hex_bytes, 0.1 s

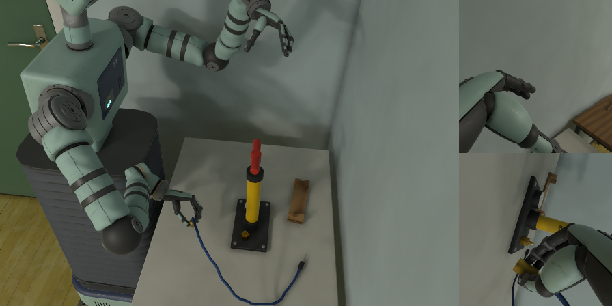R -108 982 741, 40 58 -71, 89 -4 46, 12, tips 13 25 104, 17 49 104, 3 50 105. L 91 499 892, -24 59 -77, -90 18 41, 81, tips 13 10 103, 18 -89 104, 3 -90 105. Base. Camera 1799, 0 69 73, 100 0 0

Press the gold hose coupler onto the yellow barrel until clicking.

7AF8A7865707787753FFF803811800800800800800800800800800800800800800000800800800800800800800800800800800800
